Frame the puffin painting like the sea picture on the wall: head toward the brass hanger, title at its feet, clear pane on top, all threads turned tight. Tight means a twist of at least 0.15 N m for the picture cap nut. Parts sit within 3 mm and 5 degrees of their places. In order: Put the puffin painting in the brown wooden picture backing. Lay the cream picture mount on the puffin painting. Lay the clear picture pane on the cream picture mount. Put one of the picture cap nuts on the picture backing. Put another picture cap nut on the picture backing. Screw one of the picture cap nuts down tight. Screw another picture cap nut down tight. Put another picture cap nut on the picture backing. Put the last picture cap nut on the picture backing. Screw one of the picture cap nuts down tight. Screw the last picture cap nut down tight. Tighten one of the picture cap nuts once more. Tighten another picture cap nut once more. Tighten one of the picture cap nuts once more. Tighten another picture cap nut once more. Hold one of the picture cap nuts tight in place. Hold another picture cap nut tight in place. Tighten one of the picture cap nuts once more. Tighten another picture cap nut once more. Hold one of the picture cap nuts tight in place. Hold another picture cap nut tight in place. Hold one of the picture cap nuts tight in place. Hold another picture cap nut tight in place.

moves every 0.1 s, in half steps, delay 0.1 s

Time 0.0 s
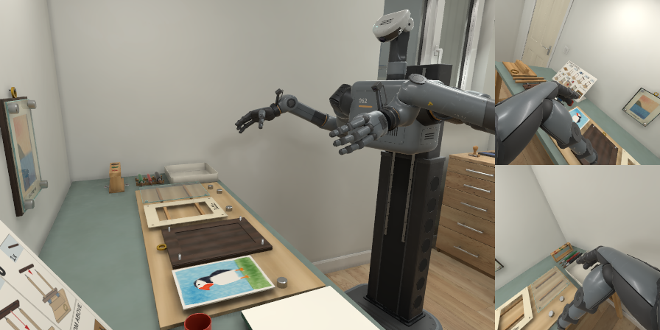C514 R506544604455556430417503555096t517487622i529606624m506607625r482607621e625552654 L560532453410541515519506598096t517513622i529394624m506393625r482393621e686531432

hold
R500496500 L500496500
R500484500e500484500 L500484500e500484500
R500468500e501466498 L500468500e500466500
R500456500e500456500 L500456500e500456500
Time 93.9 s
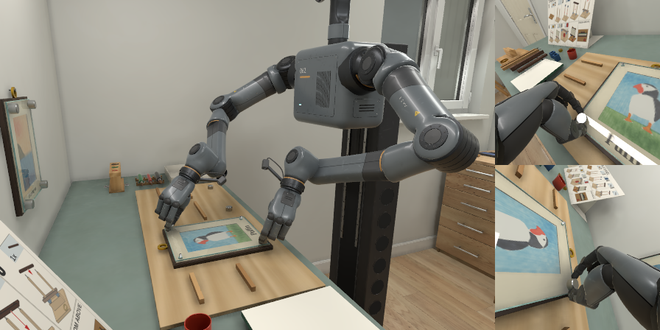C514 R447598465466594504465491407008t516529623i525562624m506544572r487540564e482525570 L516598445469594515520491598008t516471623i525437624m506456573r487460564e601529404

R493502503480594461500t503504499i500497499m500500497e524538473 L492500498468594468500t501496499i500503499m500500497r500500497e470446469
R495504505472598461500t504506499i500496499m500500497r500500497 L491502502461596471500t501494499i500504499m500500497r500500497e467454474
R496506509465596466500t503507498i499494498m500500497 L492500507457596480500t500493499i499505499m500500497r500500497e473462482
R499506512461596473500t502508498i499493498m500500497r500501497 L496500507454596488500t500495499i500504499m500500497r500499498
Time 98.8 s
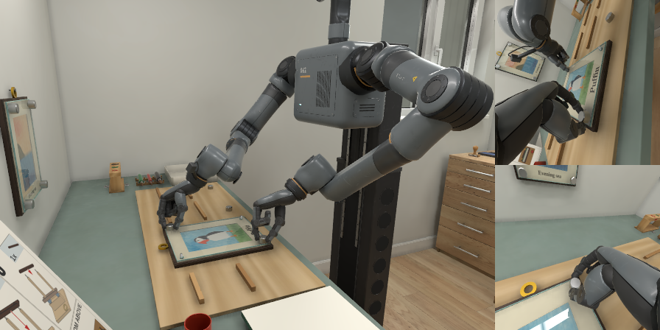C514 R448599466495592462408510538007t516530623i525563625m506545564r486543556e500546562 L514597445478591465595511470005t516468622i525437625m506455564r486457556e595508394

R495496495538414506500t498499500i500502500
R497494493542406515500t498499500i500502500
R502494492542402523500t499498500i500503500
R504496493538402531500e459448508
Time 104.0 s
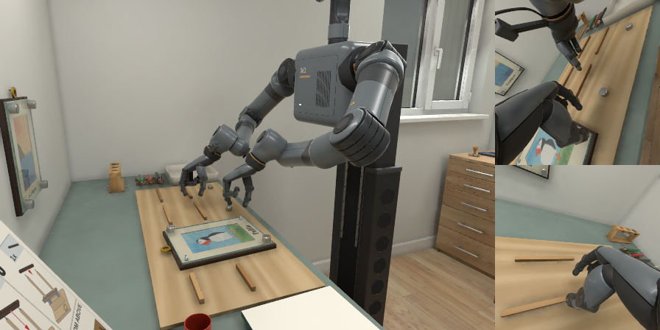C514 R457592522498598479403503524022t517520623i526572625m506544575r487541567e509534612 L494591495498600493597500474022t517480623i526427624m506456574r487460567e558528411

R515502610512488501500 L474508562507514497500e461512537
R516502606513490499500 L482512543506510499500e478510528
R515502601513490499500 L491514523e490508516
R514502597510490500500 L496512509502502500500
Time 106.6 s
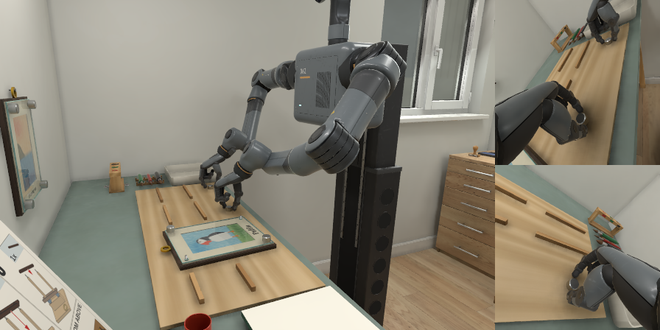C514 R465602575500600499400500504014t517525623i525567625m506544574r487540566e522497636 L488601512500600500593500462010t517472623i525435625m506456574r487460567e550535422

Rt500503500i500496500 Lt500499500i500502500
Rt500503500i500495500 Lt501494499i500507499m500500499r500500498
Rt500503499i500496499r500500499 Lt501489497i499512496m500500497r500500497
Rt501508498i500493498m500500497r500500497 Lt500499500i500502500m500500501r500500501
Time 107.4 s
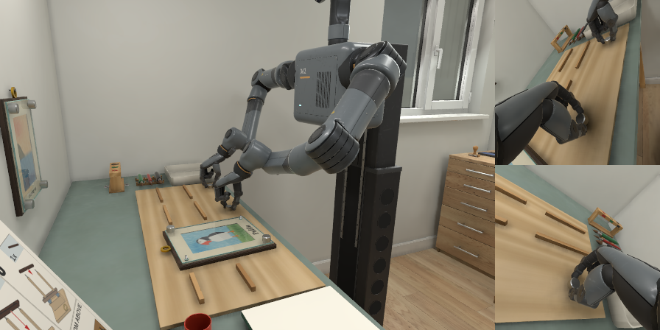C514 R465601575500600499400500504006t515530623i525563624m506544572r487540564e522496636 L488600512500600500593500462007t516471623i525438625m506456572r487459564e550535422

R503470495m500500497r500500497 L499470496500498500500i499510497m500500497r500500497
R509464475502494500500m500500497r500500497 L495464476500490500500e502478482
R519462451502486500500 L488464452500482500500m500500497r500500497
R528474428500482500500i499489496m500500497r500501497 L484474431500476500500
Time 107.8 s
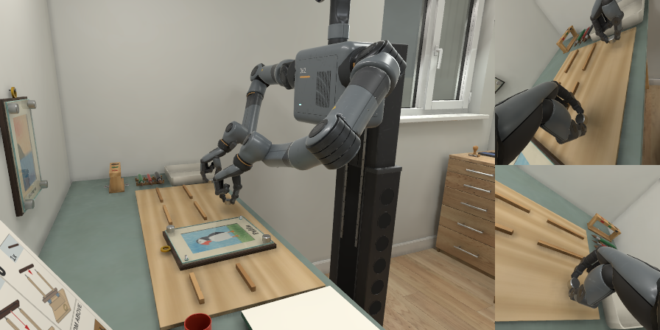C514 R466594571500600500400500501006t515531623i525563625m506544568r487540560e521491635 L487593508499600500594501467007t516471623i525438625m506456568r487459561e550532420

R533488413500480500500 L481488416500470500500m500500497r500499497
R535494403500480500500t504511497m500500497e492576490 L477496409500468500500
R536496399500478500500m500501498r500501499e488584481 L476498405500468500500e530482468
R537498397500476500500e486588472 L475498400500466500500m500499498r500499499
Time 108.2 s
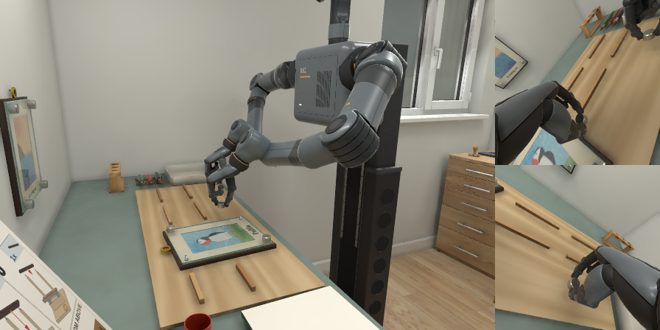C514 R473591552500600500401500486006t516530623i525563625m506544565r487541557e520501634 L482591490500600500599500489007t516471623i525438625m506456565r487459558e556529413

R542498392498476500500e484592462 L474498396498466500500
R542498390498476500500e482592451 L474500394498464500500
R542498390500476500500e478588440 L472498392500464500500
R542500390500476500500e474582431 L474500394500464500500
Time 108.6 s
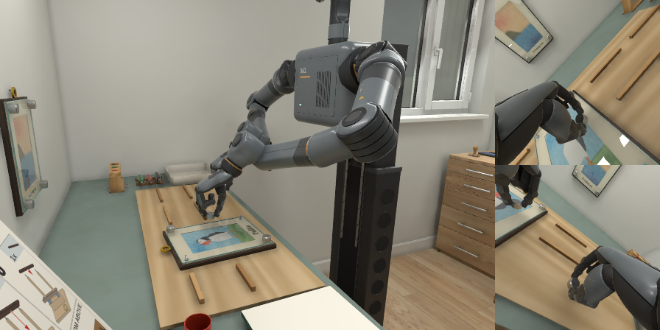C514 R482591528500600500405500468007t516530623i525563625m506545564r487542557e516521626 L476590467500600500599500516007t516471623i525438625m506455564r487458557e563525407

R539500394498478500500e475572427 L475500398500466500500
R538500400498478500500e477560425 L476500403498468500500
R537500406500478500500e478550424 L476500405498468502500
R534500411500480500500e480540424 L478502413500470502500
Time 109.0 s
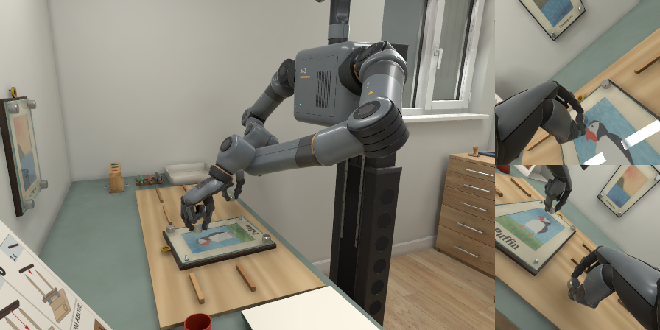C514 R491592505500600500412500452007t516530623i525563625m506545564r487542557e511538610 L470590444500600500591500541007t516471623i525438625m506455564r487458557e566522403

R532500417498482500500e483532429 L481502420500472500500
R527502432498484500500 L483504435498478500500
R519504451498488500500 L487504454498484500500
R510506472498492500500 L493506474500488500500
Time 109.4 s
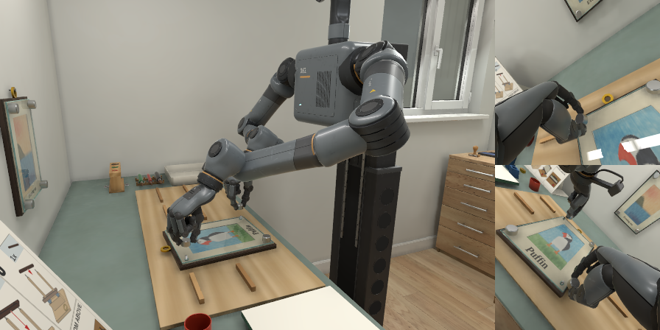C514 R497592488500600500419500441007t517530623i525563625m506545564r487542557e507545594 L466592428500600500582500558007t516471623i525438625m506455564r487458557e567521403

R507508487 L497506487500492502500
R503506495500498500500 L499506494
R501504496500498500500 L498502498498498500500
hold
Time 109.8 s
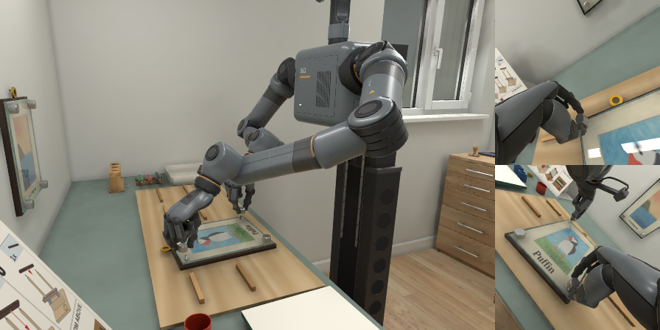C514 R499594485500600500421500438007t517530623i525563625m506545564r487542557e506547590 L465593425500600500579500562007t516471623i525438625m506455564r487458557e566522403

L500500500500500500500
hold
hold
hold
R499502504 L507502497
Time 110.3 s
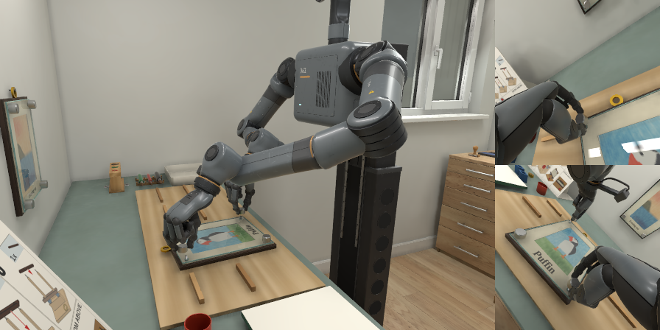C514 R499594485500600500422500438007t517530623i525563625m506545564r487542557e506547590 L465593425500600500579500562007t516471623i525438625m506455564r487458557e566522404

R499504506 L511504494t504489497r500499499
R499504506 L510504494
R499504504 L505504497
R500506502 L502504498
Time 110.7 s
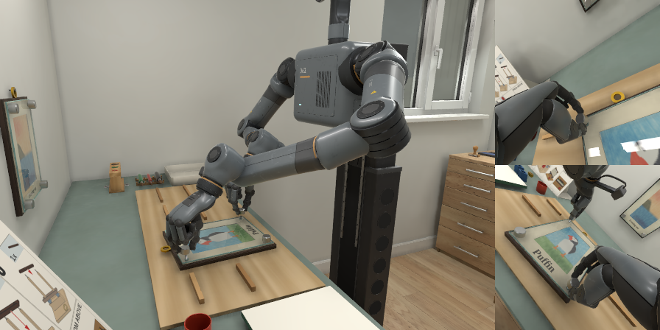C514 R498595486500600500422500438007t517530623i525563625m506545564r487542557e507547591 L467594424500600500579500562007t517470623i525438625m506455564r486457556e568522403

R500506500 L500506500
R500506500 L500506500
R500506500 L502506500
R500506500 L502506500
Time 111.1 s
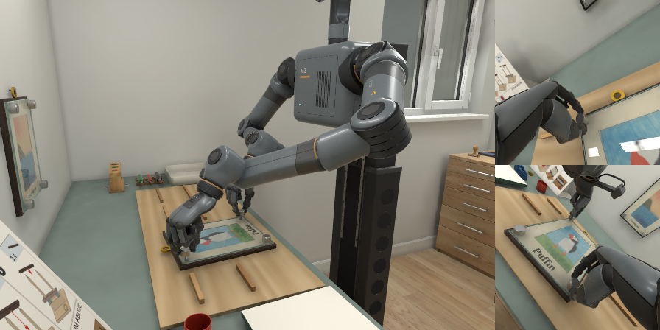C514 R498596486500600500422500438007t517530623i525563625m506545564r487542557e507547591 L467595424500600500579500562007t517470623i525437625m506455564r486457556e568522403

R500506500 L500506500
L500504500
hold
hold
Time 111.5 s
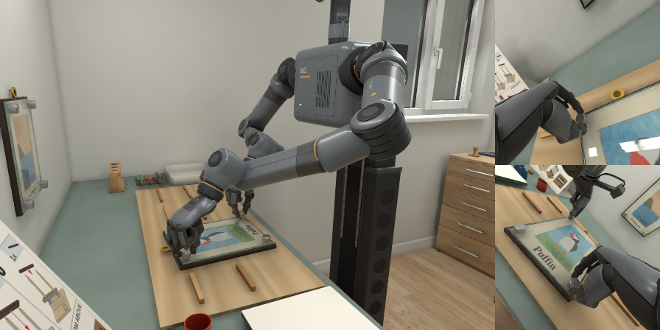C514 R498597486500600500422500438007t517530623i525563625m506545564r487542557e507547591 L467596423500600500579500562008t517471623i525437625m506455564r486457556e568523403

hold
hold
hold
Lt501489497
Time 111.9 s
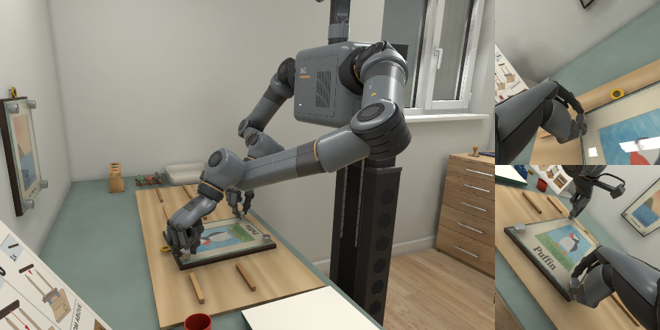C514 R498597486500600500422500438007t517530623i525563625m506545564r487542557e507547591 L467596424500600500579500562008t517471623i525437625m506455564r486457556e568523403

hold
L500500500
hold
hold
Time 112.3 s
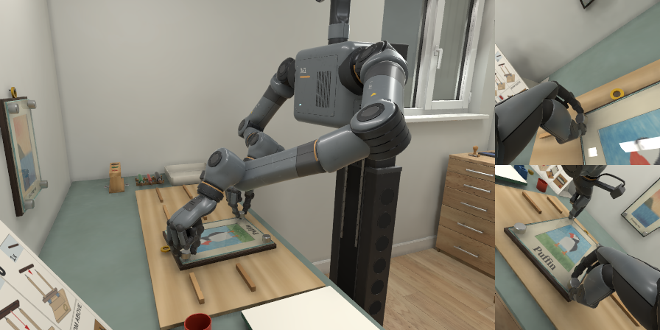C514 R498597486500600500422500438007t517530623i525563625m506545564r487542557e507547591 L467596424500600500579500562007t516470623i525438625m506455564r486457556e568523403

R500502500
R498502500500502500500 L500502498500502500500
R498502502497510495500 L500502500496510499500
R500502502492524490500 L500502502489524495500
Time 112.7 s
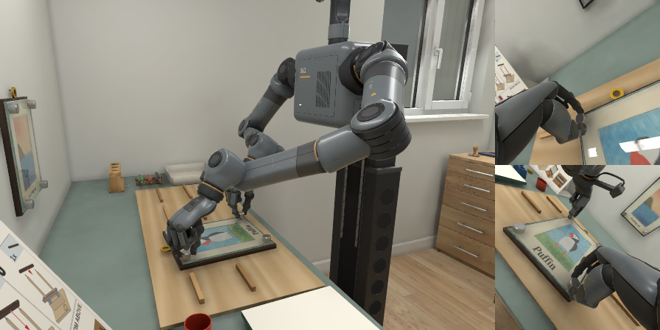C514 R498597486500600500421500439007t517530623i525563625m506545564r487542557e507547591 L467597423500600500580500561007t516470623i525437625m506455564r486457556e568523403

R499502504481550484500e540524503 L499498504475550494500
R500502508470576477500 L499498504462574494500
R502502509468582479500e580538501 L501500504462582498500e508466483
R503502507468578485500e577534494 L503500505467578503500
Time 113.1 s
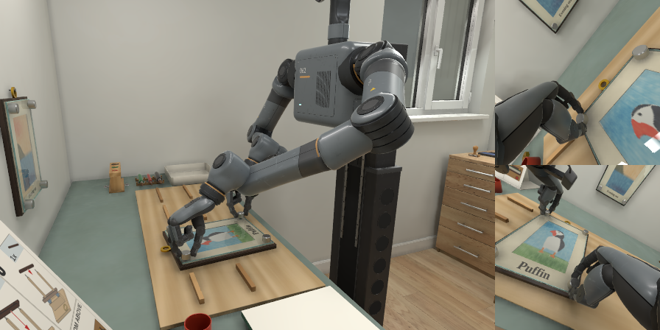C514 R498598487510597480403506478007t517530623i525563625m506545564r487542557e517552592 L467597424499597478598506521007t517470623i525438625m506455564r486457556e568520402

R503502505475562493500 L503500503476562505500
R503502503484544499500 L502500500484546507500
R502502500492526500500 L502500500491528504500
R502502500496512501500 L500500498498512502500
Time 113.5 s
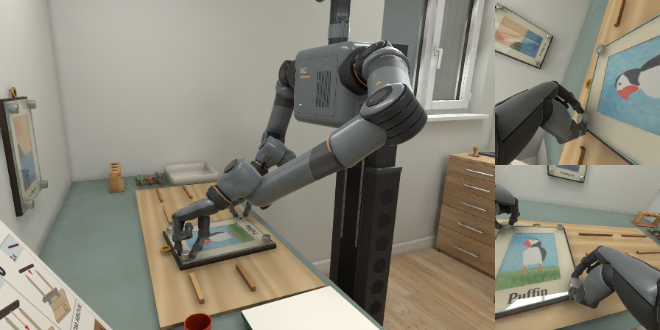C514 R499598487503592461402510518007t516530623i525563625m506545564r487542557e531558590 L467596424482592465597510478007t517470623i525437625m506455564r486457556e571515399

L500500498500504502500
R500500500500502500500 Lt502491498i499510497
L500500498500500500500t502490498i499511497
Lt501494499i499508498
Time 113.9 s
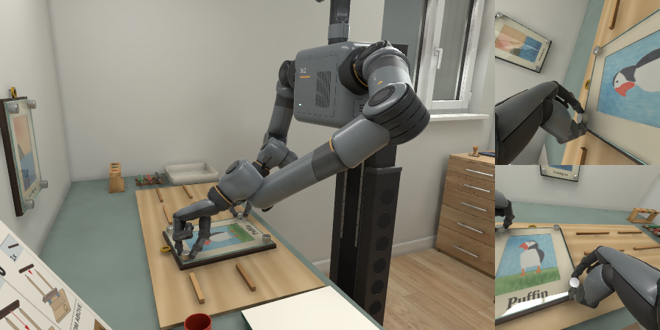C514 R499598487501592460403510522007t517530623i525563625m506545564r487542557e533559590 L467596424480591465596511474007t517470623i525437625m506455564r486457556e572515398

Lt501496499i500505498m500500501r500501501
L500500500t501495499i499507498
Lt501496499i500506498
Lm500500501r500500502
R500500500500498500500t502509498i499492498 Lt501497499i500504499r500500501
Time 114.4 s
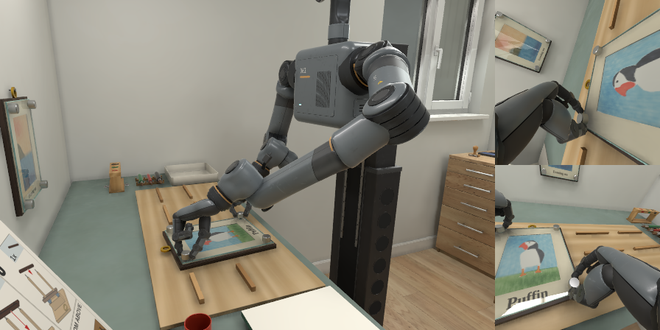C514 R499598487501592460403510522007t517530623i525563625m506545564r487542557e533559590 L467596424481592465596510474008t517471623i525437625m506455564r487458557e572515398

R500498500t501503499i500497499 Lt500499500i500501500
R498498500502494500500t500499500i500501500 L498500498502494498500t500501500i500499500m500500499r500500499
R497498497508480502500t500499500i500501500 L498500498507480497500t500501500i500499500
R497498497514462503500t500498500i500502500e455482511 L498500498513462495500t500502500i500498500
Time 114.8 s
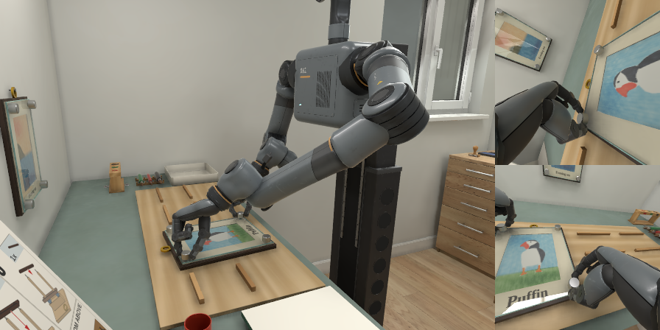C514 R498598487502592462402510518009t516529623i525564625m506545564r487542557e532559590 L467596424483592465597510478010t517472623i525435625m506455565r487458558e572515399

R495498495525438507500t500498500i500502500 L497500497526436493500t500503500i500498500e479514512
R495498493534416514500t500496500i500503500 L497500495538416496500t500503500i500497500
R498498491538406523500 L499502494543408501500i500497500m500501503r500501502
R502498490536404530500m500500502r500499502e411448497 L504502493545404508500t500502500m500500506r500501505e498536518
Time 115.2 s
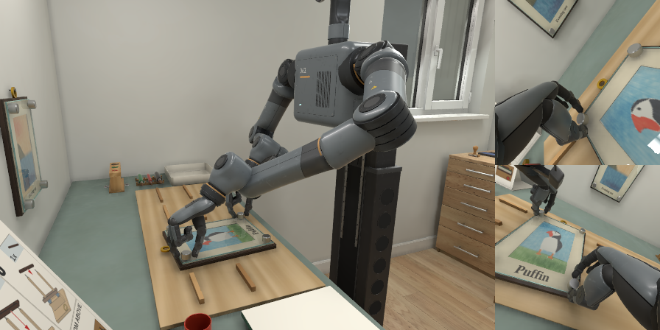C514 R498598486508599486405503468014t516526623i525567625m506545564r487542557e518553592 L467597423500599484595505531014t517475623i525432625m506455564r487458557e568518401

R506498493531404537500i500501500m500499505r500499505e418444501 L507502495543404518500m500501507r500501505e508538518
R507500495524404542500i500501500m500498507r500499505e433444508 L509502498539404527500m500500506r500501506
R509500498513408542500t501499500m500499507r500499506 L510504500532408532500m500500505r500501505
R508500502506416538500t501503500i500497500m500500507r500499506 L508502502522416531500t500497500i500504499
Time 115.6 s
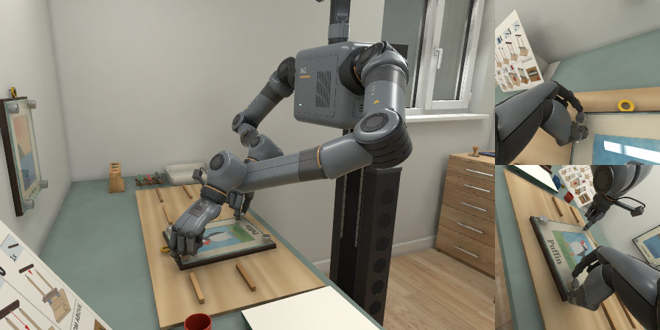C514 R498598486485599505444496417015t516524623i525568625m506544568r487541561e501542592 L468598423489599512556496582016t517476623i526431625m506456571r487459563e570528405

R505502503500432529500t500505500i499495500 L505502505513432525500t500496500i500506499m500500502r500500502e504540529
R503502503498450518500 L503502505508452518500t500496500
R502502502498470510500t500504500i500495500 L502502502504470511500t500496500i500504500
R502500500497484505500t500504500i500499500 L502502500501484504500t500497500i500498500
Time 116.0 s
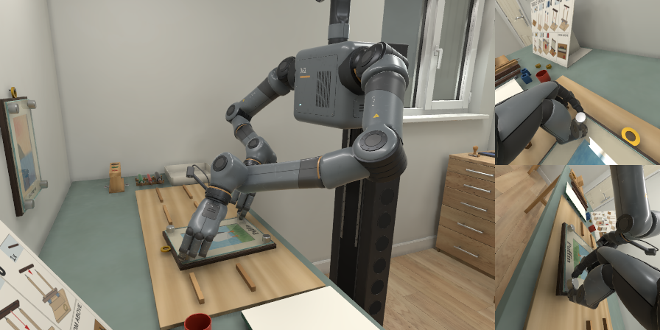C514 R498598486463593493495491401010t517528623i525565625m506544575r487540567e494532596 L469598424464593513509490599010t517473623i525435625m506456575r487460567e572537412

R502500500t501502500i500496499m500500499 L502500502500494502500t500500499i500501500
Rt501506498i500493497m500500497r500500497 Lt501496499i500505499m500500499r500500499
R500500500500500498500t501509497i499490496 L500500500t501492498i499510497m500500497r500500497
Ri499490497m500500497r500500497e493494496 Lt501490498i499511497
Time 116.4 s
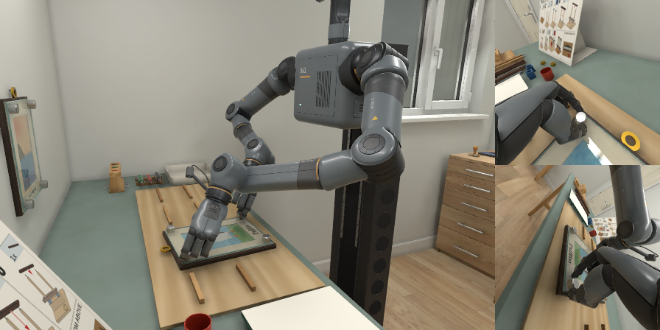C514 R498598486461592489503490401007t517529623i525563625m506544573r487540565e494531597 L469598424461592510501490599008t517471623i525436625m506456574r487460566e572538413

Rt501509498i499490497m500500497r500500497 Lt501490498m500500497r500500497
Rt501510498i499490497m500500497r500500497 Li499510497m500500497r500500497
Rm500500497r500500497 Lm500500497r500500497
Ri499489497m500500497r500500497 Lm500500497r500500497
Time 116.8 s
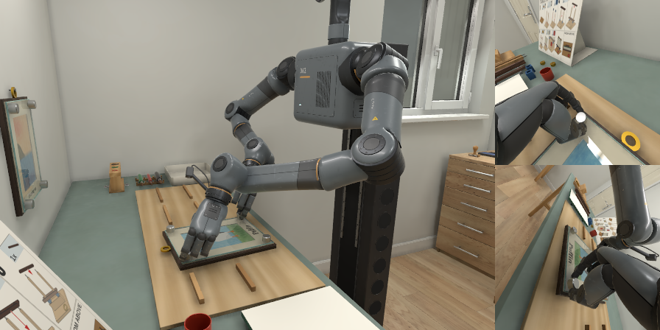C514 R498598486462592490503490401007t516530623i525563624m506544570r487540562e493530597 L469598424461592510502490599007t516470623i525437625m506456570r487460562e572538413

R500498500500504500500t502510497m500500497 L500500500500504498500
R498498498501520494500m500500497r500501497 L498498498497520493500m500500497r500499497
R497498497503540484500m500500497 L495498497495540487500
R495500497502564472500 L493498496487564475500m500500497r500499498e493456468
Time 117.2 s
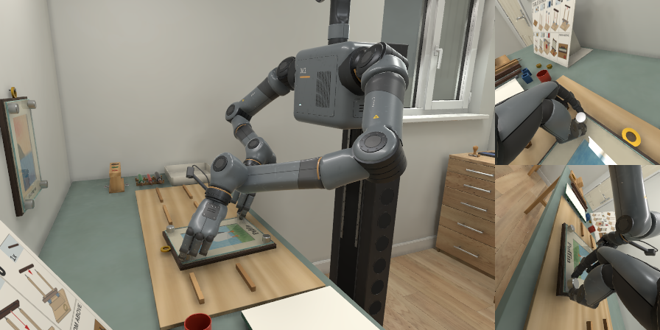C514 R498598485464593494491491401007t516530623i525562625m506544566r487541558e494532596 L469598424466593513512491599007t516470623i525437625m506456567r487459559e572537412

R494500499496584462500t502511497m500501498r500501499e538554476 L491498496478584469500e485444464
R494502501489594457500 L490500500470592467500t502490497m500499498r500499499e482446469
R493504505483596457500 L493502503463596472500e480452477
R494504507474596461500 L495502505458596478500
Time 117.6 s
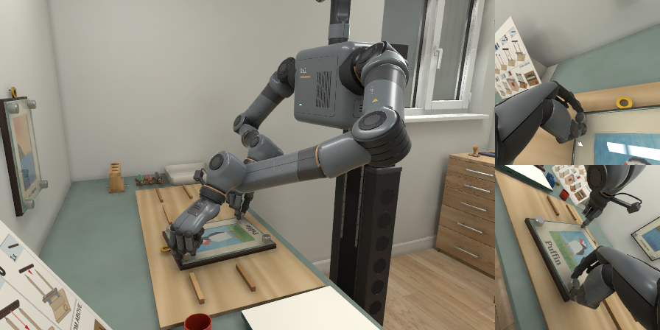C514 R498598486493600503432497427007t515529623i525562625m506545564r487542557e502543592 L468598423495600506568499573007t516470623i525437624m506456564r487458557e569527405

R498504510466596466500e584550502 L497500505454596486500
R502504511463596473500e590546501 L499502506454596494500
R504506509465590482500e593542494 L501502506459590501500
R505504507472574490500e578532488 L503504503470574506500
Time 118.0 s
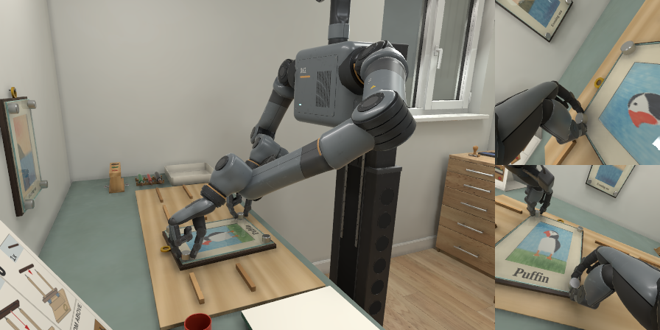C514 R498599487510596474401507490007t515530623i525562625m506545564r487542557e520554592 L467597424495596473599507508007t517470623i525438624m506455564r486458557e568518401

R505504503482550496500t503508498i499492497r500501500 L504504501484550507500t500492498i499507498
R502502500498508502500t501503499i500497499 L502502500498508502500t500498499i500502499
R498498498512468503500t500499500i500501500r500499500 L498502498511468496500t500501500i500500499
R495496495525434507500i500501500r500499500e430472511 L495500495528436494500t500502500i500499500e481516512
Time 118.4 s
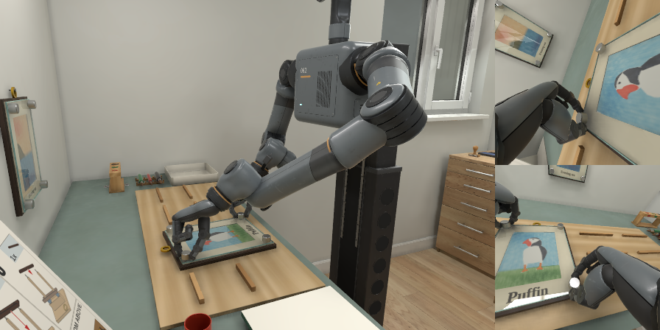C514 R498599487503593463402510516007t515530623i525563625m506545564r486543557e531558590 L467597424484592465598510481008t517470623i525436624m506455564r486458557e571515399

R496494491535414516500t500498500i500502500 L497498493538414496500t500502500i500499500
R498494489538406525500t500498500i500502500e403454502 L499498496543406501500t501503500i500498500e488530518
R502494490536404530500t500496500i500503500e408448498 L503498495545404510500
R504496493531404537500e422446501 L507498495545402520500t501502500i500498500m500500501
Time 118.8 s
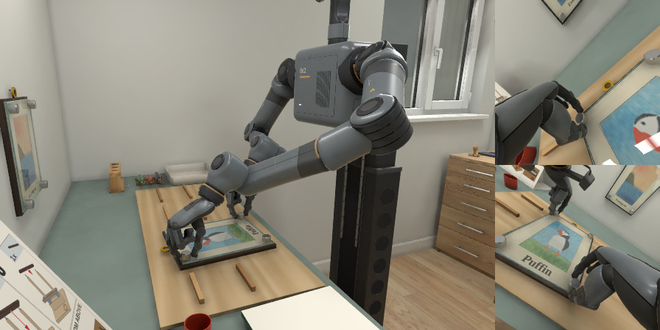C514 R498598486504600494413501451012t515527623i525565625m506545564r487542557e513551592 L467597423501600492587503548012t517474623i525435624m506455564r486458557e567520402

R507498495522404542500t502503501i500497500m500499511r500499510e435446508 L509502496540404525500t500498501i500500501m500501511r500502510
R509500498513404544500i500495500 L508502500532406532500t500497501i500502501
R508500502506408540500t502505500r500499508 L508502502523410534500t500496501i500503501e513554534
R505500503499426531500t501502499i500499499 L507502504514426528500t500495500i500505500e505542532
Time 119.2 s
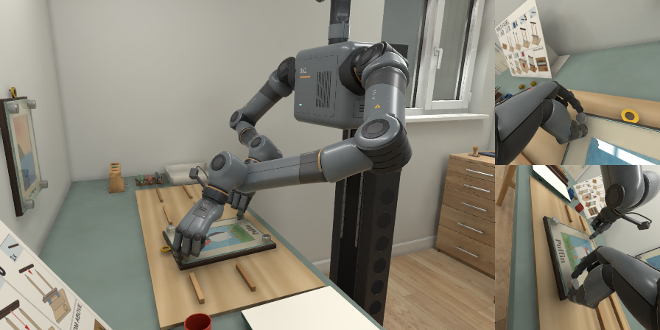C514 R498598485472596502469493405010t517527624i525564625m506544573r487540565e499539593 L468598423477596515533493594011t517473624i525434625m506456573r487460566e571531407

R502502502498452518500t500506498i499495498m500500499r500500499 L503502505506452518500t500496499i500504499
R500502500500492502500t500510498i499490497m500500497r500500497 L498500502501492504500t501493498i500507498m500500498r500500498
R498500498501530486500t500511498i499489497 L497500497496532489500t501493498i499508497m500500497r500500497
R497500497500564471500m500500497r500500497e525542481 L495498497487564477500t502496499i500504499m500500497
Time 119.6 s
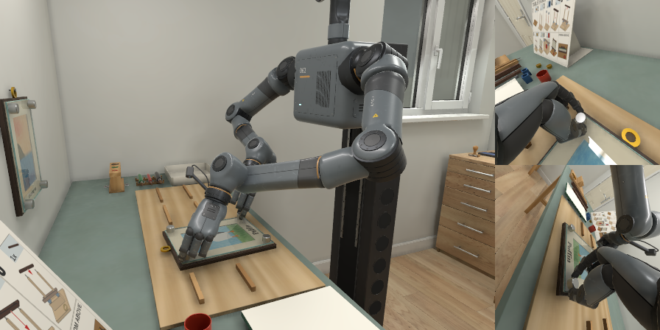C514 R498598486464593494492491401007t516530623i525563624m506544572r487540565e494532596 L468598424466593513512491599007t516470623i525437625m506456573r487460566e572537412

R494500499496586462500t502511497i499489496m500500497r500500497 L493498496478584469500m500500497r500500497
R492502500489594457500t503511497i499489497m500500497r500500497e551558480 L490500500470594467500t501496499m500500497r500500497e480444469
R493504505481596457500t504511497i499490497m500500497r500500497e560554487 L491502504464596470500t500495499m500500497r500500497e477446474
R494504507474596460500 L495500505456596478500i500505498m500500497r500500497e484456480
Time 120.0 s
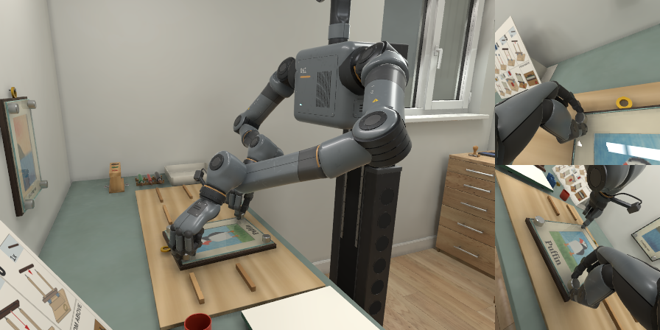C514 R498598486493600503433497426007t514529623i525561624m506544569r487540561e502543592 L468598423495600506568499573008t517471623i525437625m506456570r487459562e569527405

R498504510469598465500m500500497r500501497 L497500505454596486500t500493498i500506498m500500497
R502504511463598473500 L501502504456594495500t500492498i500507498m500500497r500499498
R504506509463592484500m500500497r500501498e595540496 L503504503458590503500t499491498i499507498m500500497r500499498e518470481
R505504507471574492500e574528489 L504504499468574507500t499490497i499508497m500499498r500499498
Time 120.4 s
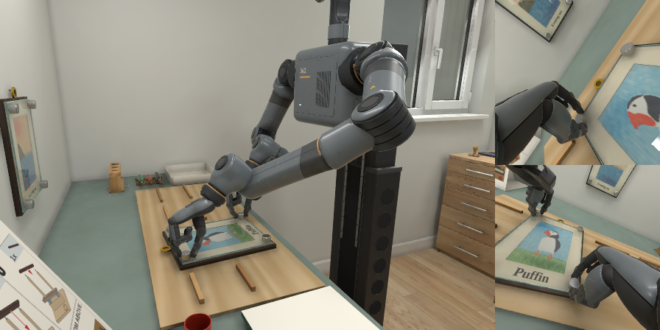C514 R498599487510596474401507489006t515530623i525562625m506544566r487541558e521554592 L467597424495596473599507509007t518471623i525438624m506456566r487459559e568518401

R505504503482550496500t502508498i499492497m500501499r500501499 L503504497482550506500t500492498i500507498
R500502500498510500500t501503499i500497499m500500501r500500501 L499502496498508502500t501498499i500502499m500500501r500500501
R497498497512470503500t500499500i500501500 L497502493511468496500t501501500i500499500
R495496495525436507500t500498500i500501500r500499501e430472513 L494500490528436494500t501502500i500499500
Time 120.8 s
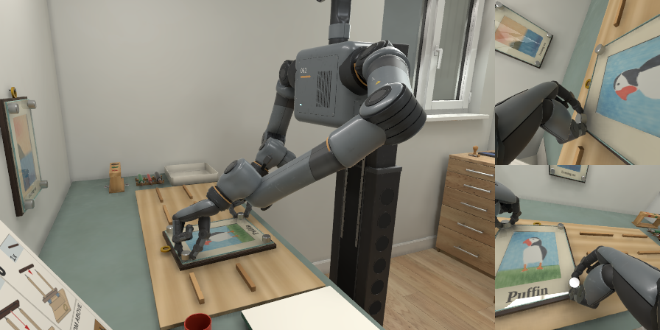C514 R498599487504593464401509512008t516529623i525563625m506544565r487542558e531558590 L467597424486593466598510485008t517471623i525437624m506455565r487458558e570515399

R496494491534414514500t500498500i500502500 L496498491538414496500t501503500i500499500
R498494489538406523500t500498500i500502500 L499498494543406501500t500503500i500498500e488532518
R502494490536404532500t500496500i500504500 L505500495547402510500t500503500i500497500
R506496493530404539500i500503500e420446501 L507500495545402520500e510540519
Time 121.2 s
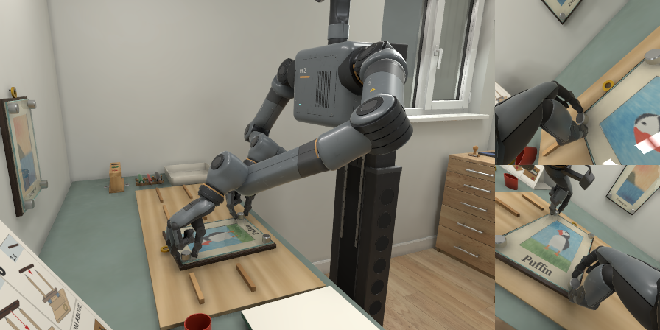C514 R498598486505600494413501451011t515527623i525566625m506544565r487541558e514551591 L467597423501600492588503548012t517474623i525435625m506456565r487458559e567520402

R507498495522404542500t502503500i500497500m500500510r500499509e429440507 L509502498540404525500t500498500i500502500m500500509r500501508
R506500499513404542500t501506500 L508502502532406532500t500496500i500504500
R506500501506408540500t501505500i500495500 L508502502523410534500
R505500503499426533500t501500500i500499500 L507502504514426528500t499496500i499504500r500500502e505544532
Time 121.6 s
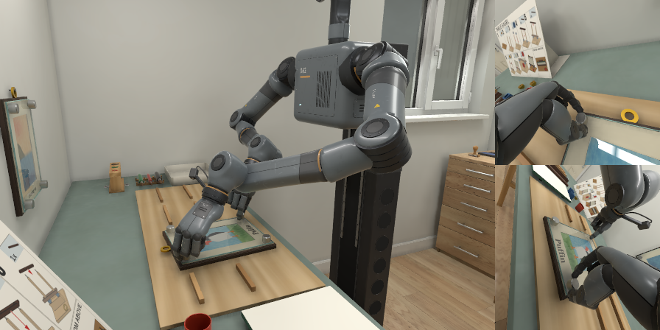C514 R498598485473596502469493405009t517528623i525564625m506544574r487540566e499539593 L468598423477596515533493594010t517473623i525436625m506456573r487460566e571530407

R503502503496450520500t501504499i500496499m500500499r500500499 L505502503506450518500t500501500i500501500
R502502500500492502500t501508498i500491497m500500497r500500497 L500500502502492502500t501496499i500505498r500500499
R498500498501532486500t500509498e507518487 L496500499496532489500t501492498i499509497m500500497r500500497
R497500497500564471500t500503499i500495498m500500497r500500497 L493498496487564477500t501490497i499511496
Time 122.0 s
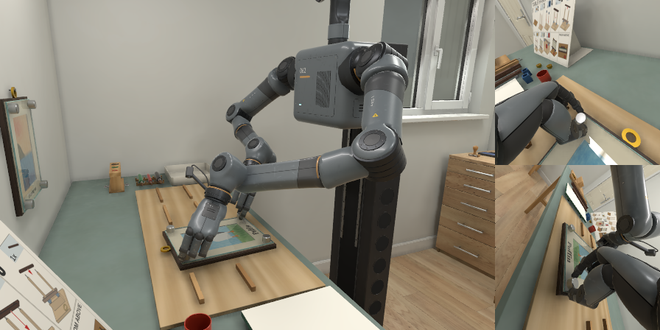C514 R498598486464593494492491401007t517529623i525563625m506544573r487540565e495532597 L468598424466593513511490599009t517472623i525437625m506456574r487460566e572536411

R494500499496586460500i500497499m500500497r500500497 L492498498478586469500i499510497m500500497r500500497e487446466
R494502501489594457500t502504499m500500497r500500497 L492500500470594467500t501490498m500500497r500500497e482444469
R493502505483596457500t502505499i499496499m500500497r500500497 L493500503463596472500m500500497r500500497e481450475
R494502507474598460500t503507499i500495499m500500497r500500497 L495500505456596478500m500500497r500500497
